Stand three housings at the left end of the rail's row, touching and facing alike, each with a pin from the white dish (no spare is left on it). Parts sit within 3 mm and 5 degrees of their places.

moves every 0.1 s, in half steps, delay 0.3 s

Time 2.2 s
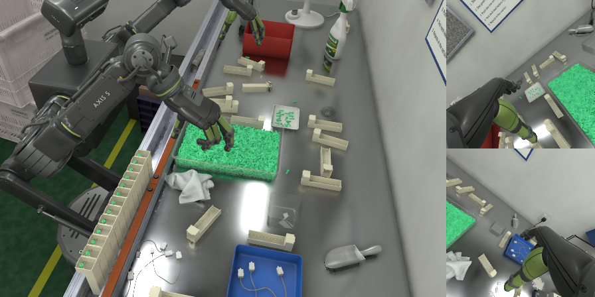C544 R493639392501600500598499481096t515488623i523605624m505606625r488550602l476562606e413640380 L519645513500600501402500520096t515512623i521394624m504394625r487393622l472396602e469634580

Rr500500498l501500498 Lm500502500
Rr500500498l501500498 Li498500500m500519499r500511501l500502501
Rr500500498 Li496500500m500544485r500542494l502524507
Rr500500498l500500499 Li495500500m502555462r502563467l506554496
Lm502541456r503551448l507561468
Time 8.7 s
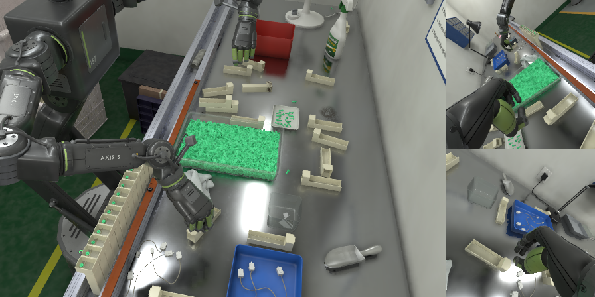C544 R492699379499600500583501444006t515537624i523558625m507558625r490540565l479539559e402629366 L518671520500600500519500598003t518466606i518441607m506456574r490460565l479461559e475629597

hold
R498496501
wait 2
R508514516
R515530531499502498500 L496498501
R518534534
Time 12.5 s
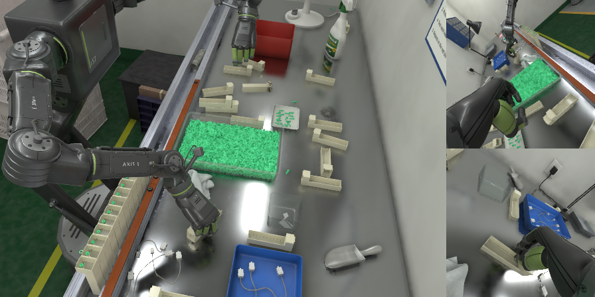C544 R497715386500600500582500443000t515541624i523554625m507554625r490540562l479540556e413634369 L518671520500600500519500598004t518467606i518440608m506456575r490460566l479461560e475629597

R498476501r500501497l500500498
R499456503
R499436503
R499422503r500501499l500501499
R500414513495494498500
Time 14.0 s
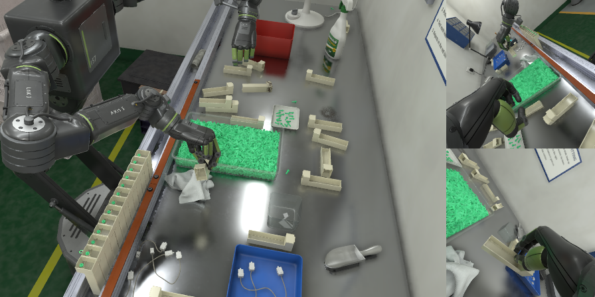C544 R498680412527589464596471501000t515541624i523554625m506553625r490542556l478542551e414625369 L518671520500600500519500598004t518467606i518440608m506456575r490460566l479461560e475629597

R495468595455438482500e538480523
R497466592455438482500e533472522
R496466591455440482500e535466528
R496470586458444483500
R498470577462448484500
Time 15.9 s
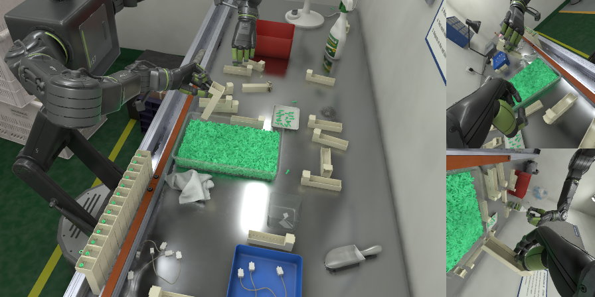C544 R499660465592534481520500598000t515541624i523554625m506553625r490542556l478542551e434610383 L518671520500600500519500598004t518467606i518440608m506456575r490460566l479461560e475629597

B504501500
B513503501
B525505503
B534506504
R511504500501498502500t500512495i499494498r500501500 B536507504
B529506503
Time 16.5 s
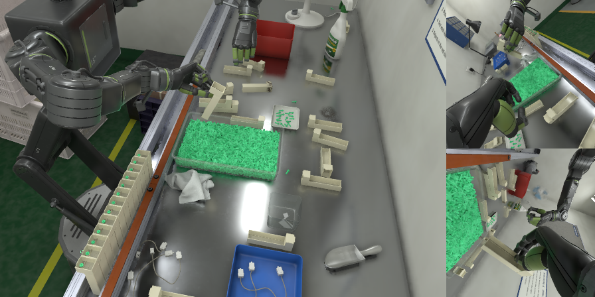C544 R500660465592533481520500598000t515541624i523554625m506553625r490542556l478542551e437610383 L520670520501600500519500598004t518467606i518440608m506456575r490460566l479461560e477629597

R494496500500500500500 B515503502
hold
hold
hold
hold
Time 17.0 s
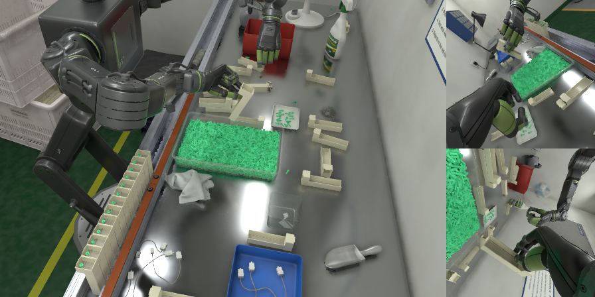C544 R521661466592535483519500598000t515541624i524554625m506553625r490543556l478542551e454610383 L539672522499600500518500598004t518467606i518440608m506456575r490460566l479461560e491629598

hold
hold
hold
hold
hold
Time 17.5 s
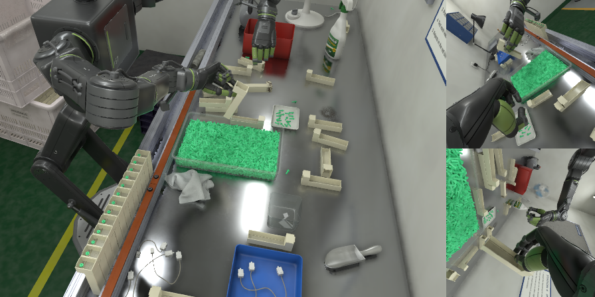C544 R517660466592534482519500598000t515541624i524554625m506553625r490543556l478542551e453610383 L535671522500600500518500598004t518467606i518440608m506456575r490460566l479461560e491629598

L499498498500498500500
L523510492500488500500
L545522484500476500500
L568532476500464500500
L582536473500456500500
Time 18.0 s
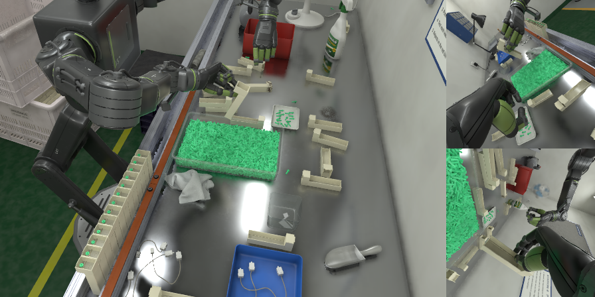C544 R517660466592534483519500598000t515541624i524554625m506553625r490543556l478542551e453610383 L536670522500600500517500598004t518467606i518440608m506456575r490460566l479461560e491629598

L586540472500454500500e529506450
L587540471499452498500
L589538471499450498500
L587542471499452498500
L574548476499458498500
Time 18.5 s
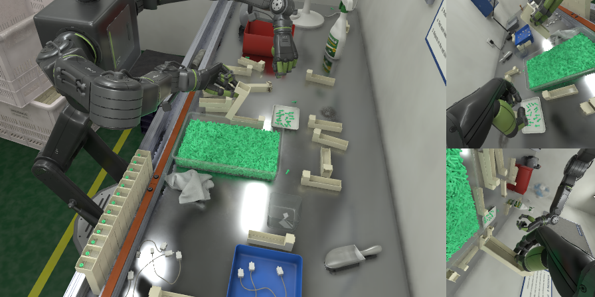C544 R517660466592534482519500598000t515541624i524554625m506553625r490543556l478542551e453610383 L555680516499600500484500599004t518467606i518440608m506456575r490460566l479461560e497631588

L557550482501468497500
L533546491501482497500
L511538496499492498500
L500520500
L496506501
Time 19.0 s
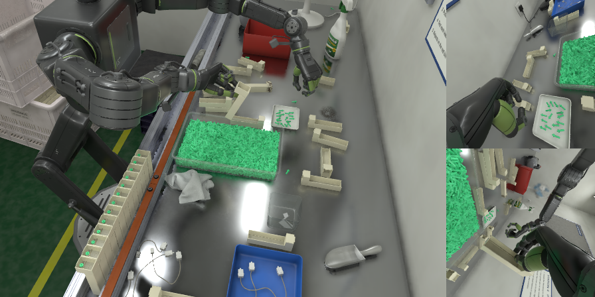C544 R517660466592534482519500598000t515541624i524554625m506553625r490543556l478542551e453610383 L577693508499600500447500585004t518467606i518439608m506456575r490460566l479461560e503636571

hold
hold
hold
hold
hold
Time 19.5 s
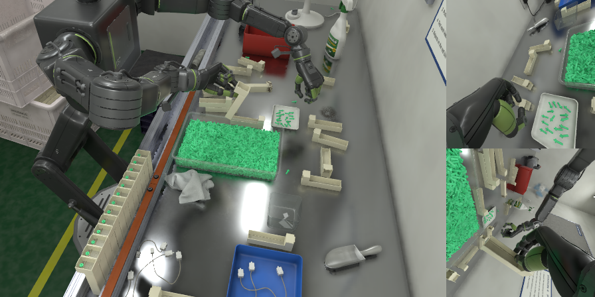C544 R517660466592534483519500598000t515541624i524554625m506553625r490543556l478542551e453610383 L578698508500600500444500583004t518467606i518439608m506456575r490460566l479461560e503640569

L497496499
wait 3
Rt502512496 L487518505502502499500e496502506
L474542511502504499500
L467562516500506500500
L465568515500506500500
L470556513500506500500
L477540508
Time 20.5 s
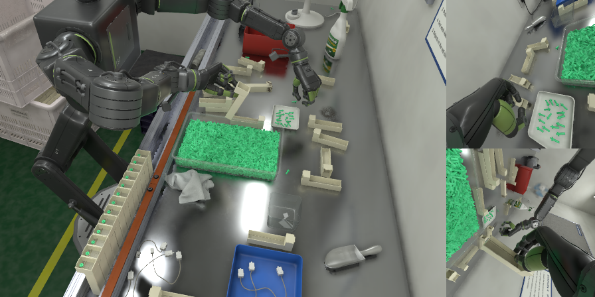C544 R517660466592534483519500598000t515541624i524554625m506553625r490543556l478542551e453610383 L576703509500600501445500583004t518467606i518439608m506456575r490460566l479461560e503641571

L486520503500502500500
L492504501
hold
hold
hold
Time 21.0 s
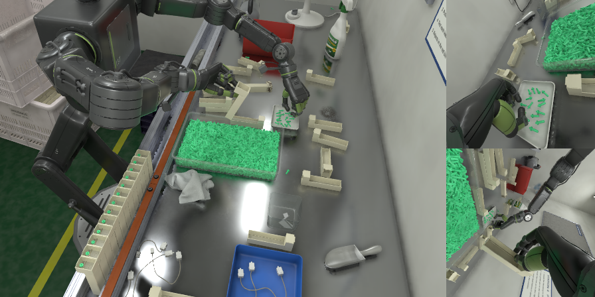C544 R517660466592534483519500598000t515541624i524554625m506553625r490543556l478542551e453610383 L570717511500600500449500586004t518467606i518439608m506456575r490460566l479461560e500648575

L498498501500498500500
L497498499
L497498499499496498500
hold
L498498501500496500500
L498500501500496500500
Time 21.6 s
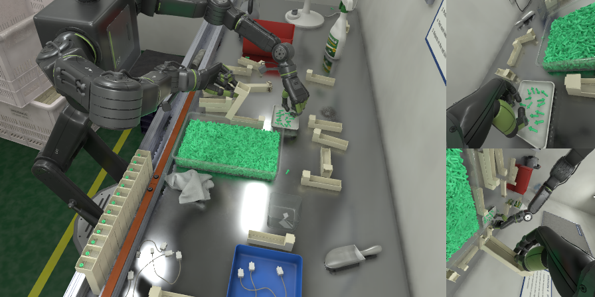C544 R517660466592534483519500598000t515541624i524554625m506553625r490543556l478542551e453610383 L570717511500600500448500585004t518467606i518439608m506456575r490460566l479461560e500648575

L496500499500496500500
L496500499500496500500
L498498501500496500500
L498498501500496500500
hold
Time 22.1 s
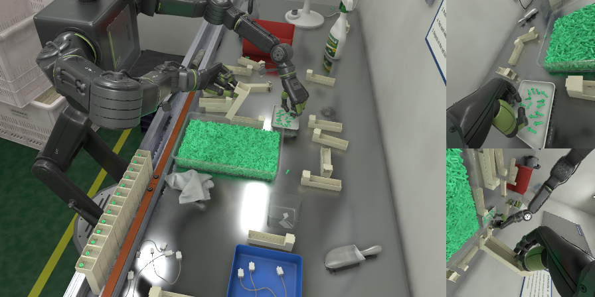C544 R517660466592534483519500598000t515541624i524554625m506553625r490543556l478542551e453610383 L569717511500600500445500583004t518467606i518439608m506456575r490460566l479461560e500648576

L497500499500496500500
hold
L496498499500496500500
L496498499
L498500501500496500500e502496495
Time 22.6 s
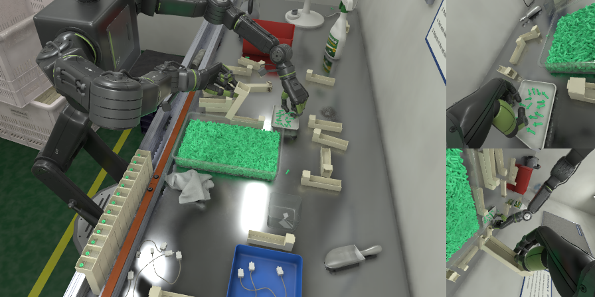C544 R517660466592534483519500598000t515541624i524554625m506553625r490543556l478542551e453610383 L570717511500600500442500581004t518467606i518439608m506456575r490460566l479461560e500647576

L498500501500496500500e502494495
L497498499500496500500
L497498499499496498500
Rt501512496i498493498
L496498501500496500500
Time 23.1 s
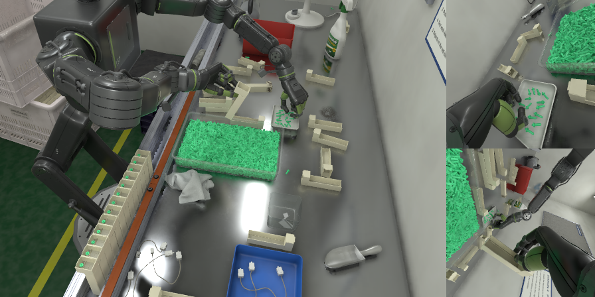C544 R517660466592534483519500598000t515541624i524554625m506553625r490543556l478542551e453610383 L569718511500600500439500579004t518467606i518439608m506456575r490460566l479461560e500646576

L496500499
L497500499500496500500
L497500499500496500500
L497498499500496500500
hold
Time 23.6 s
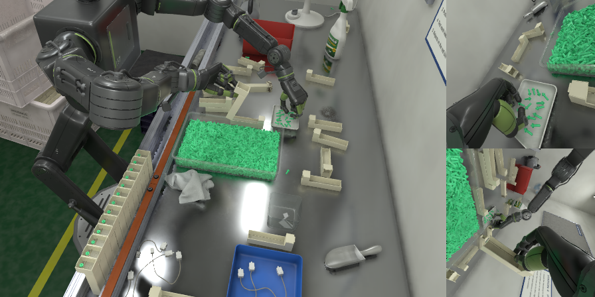C544 R517660466592534483519500598000t515541624i523554626m506553625r490543556l478542551e453610383 L569718511500600500436500577004t518467606i518439608m506456575r490460566l479461560e500646577

L497498499500496500500
L498500501500496500500
L496500501500496500500
L496500501500496500500
L497498499500496500500
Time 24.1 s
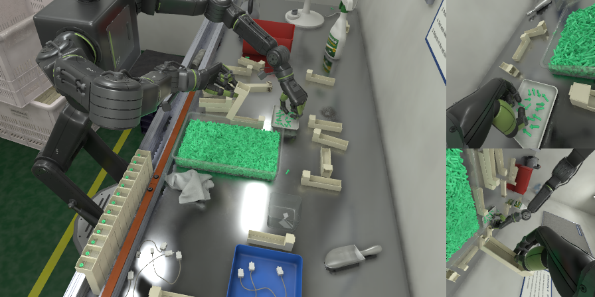C544 R517660466592534483519500598000t515541624i523554626m506553625r490543556l478542551e453610383 L569719511500600500433500575004t518467606i518439608m506456575r490460566l479461560e500645576

L497498499500496500500
hold
L496500501499496498500
hold
L497498499500496500500
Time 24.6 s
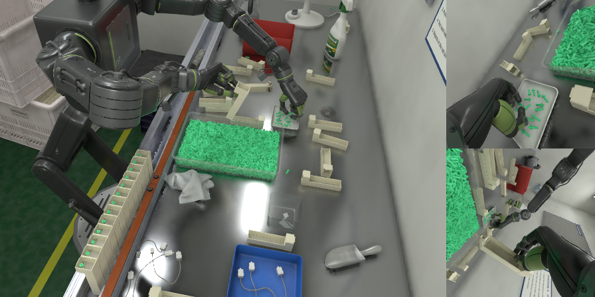C544 R517660466592534483519500598000t515541624i523554626m506553625r490543556l478542551e453610383 L569719511500600500431500572004t518467606i518439608m506456575r490460566l479461560e500645576

L497498499
L497500499500496500500
L498500501500496500500
L497498499500496500500
L496498499500496500500
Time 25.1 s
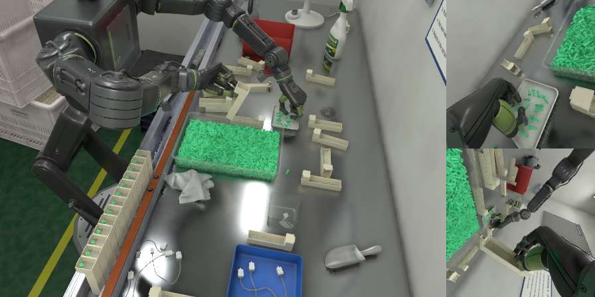C544 R517660466592534483519500598000t515541624i523554626m506553625r490543556l478542551e453610383 L569720510500600500428500570004t518467606i518439608m506456575r490460566l479461560e500644577

L496498499500496500500
hold
L498500501500498500500
L497502499500496500500
L496506499
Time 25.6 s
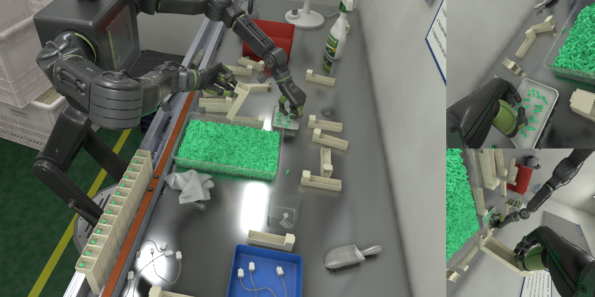C544 R517660466592534483519500598000t515541624i523554626m506553625r490543556l478542551e453610383 L569720510500600500426500567004t518467606i518439608m506456575r490460566l479461560e500644577

L496506501
L498508501
L497506499
L498506501
L498506501
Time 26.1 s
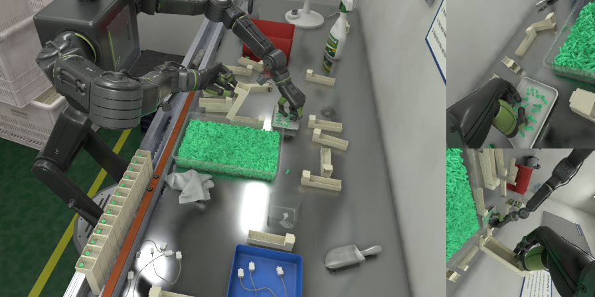C544 R517660466592534483519500598000t515541624i523554626m506553625r490543556l478542551e453610383 L569722511500600500425500566004t518467606i518439608m506456575r490460566l479461560e500645576

L496496501
L496496501i499499500
hold
hold
hold
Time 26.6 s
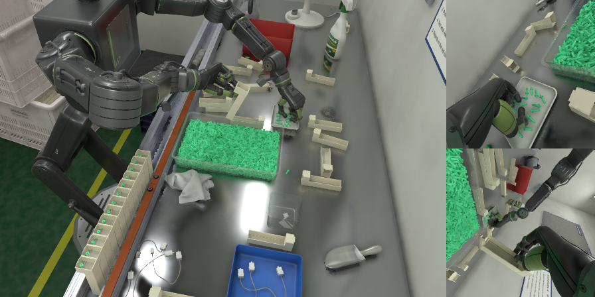C544 R517660466592534483519500598000t515541624i523554626m506553625r490543556l478542551e453610383 L569723510500600500425500566004t518467606i518440608m506456575r490460566l479461560e500646576

hold
L498500501
L498502501
hold
L496498501
Rt500512496i499493497 L496498501500492500500
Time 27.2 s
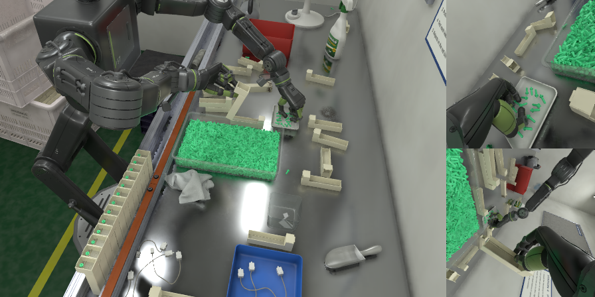C544 R517660466592534483519500598000t515541624i523554626m506553625r490543556l478542551e453610383 L569723510500600500425500566004t518467606i518439608m506456575r490460566l479461560e500646576

L497498503500484500500i500500501
L495498504500482500500
L495498504500484500500
L495498504500490500500
hold
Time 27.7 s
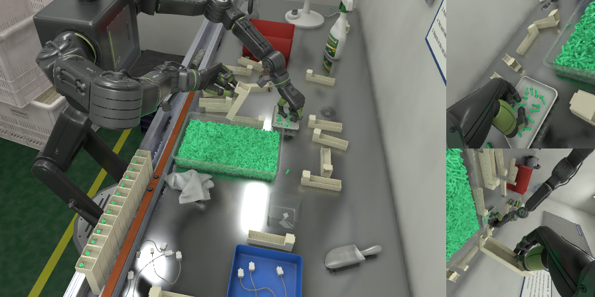C544 R517660466592534483519500598000t515541624i523553625m506553625r490543556l478542551e453610383 L569723511500600500421500561004t518467606i518439607m506456575r490460566l479461560e500645576

hold
hold
L497498499502500499500
L497496499502502499500
L497496499502512499500
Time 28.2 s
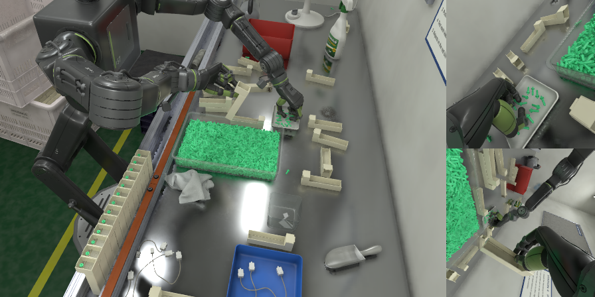C544 R517660466592534483519500598000t515541624i523553625m506553625r490543556l478542551e453610383 L568723511500600499416500555004t518467606i518440608m506456575r490460566l479461560e500644577

L499496498500522500500
L499496498500526500500
L499498498500526500500
L497498497500528500500
L497498499500526500500
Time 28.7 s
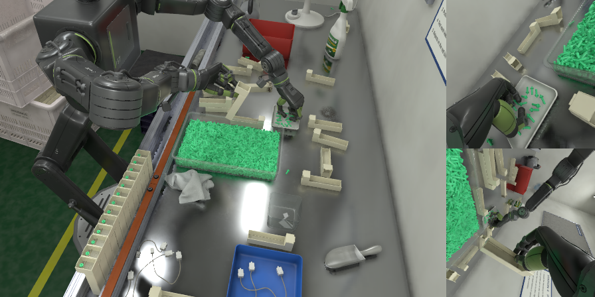C544 R517660466592534483519500598000t515541624i523553625m506553625r490543556l478542551e453610383 L569723511500600501420500560004t518467606i518439608m506456575r490460566l479461560e500645576

L497500499499516498500
hold
L496500501
hold
L498500501
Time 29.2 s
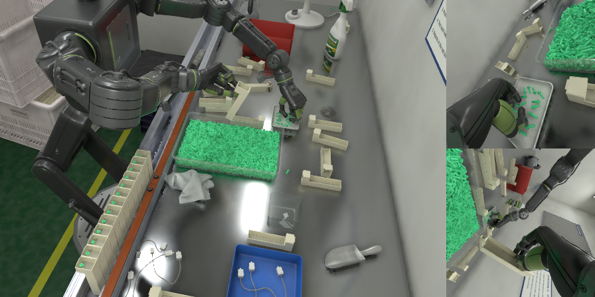C544 R517660466592534483519500598000t515541624i523553625m506553625r490543556l478542551e453610383 L569723510500600500437500578004t518467606i518440608m506456575r490460566l479461560e500648575

Li500500499
Rt501513495m500495497
hold
L498498501501500502500i500500501
L498496501501498502500t500500501i500500501
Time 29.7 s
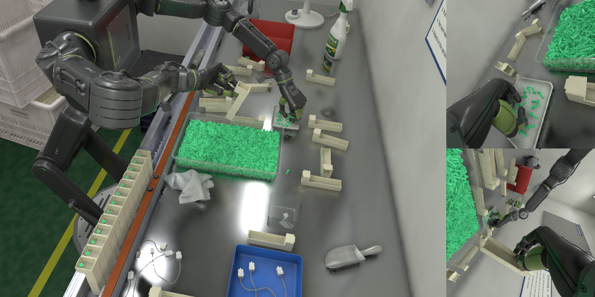C544 R517660466592534483519500598000t515541624i523553625m506553625r490543556l478542551e453610383 L569723510501600500437500578004t518467606i518440608m506456575r490460566l479461560e500649575

L498496501500490500500
L498496501500482500500e506482498
L498498501
L497500499499496498500
L496500499
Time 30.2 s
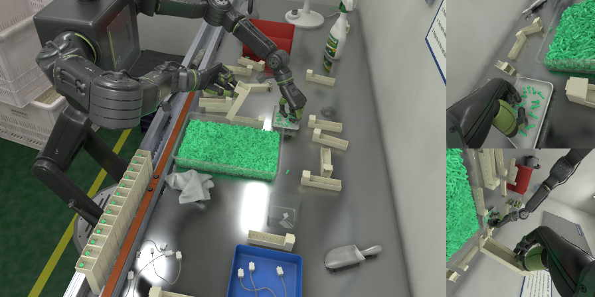C544 R517660466592534483519500598000t515541624i524553625m506554625r490543556l478542551e453610383 L569723510499600501436499577004t518467607i518440608m506456575r490460566l479461560e500648575

Lt500500499i499499500
hold
hold
hold
L498496501
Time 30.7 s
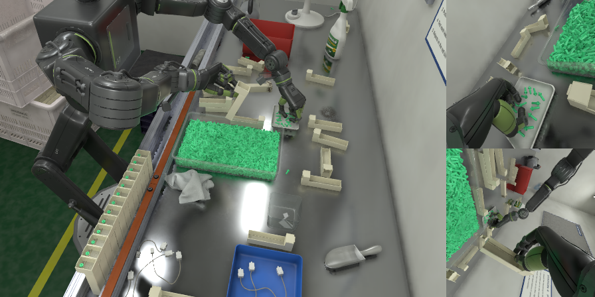C544 R517660466592534483519500598000t515541624i524553625m506554625r490543556l478542551e453610383 L569723510500600500430500572004t517467607i518440608m506456575r490460566l479461560e500646575

L498494501
L498494501500508500500
Rt502512496i498493497m500495498 L496496499500514500500
L496500499498510501500
hold
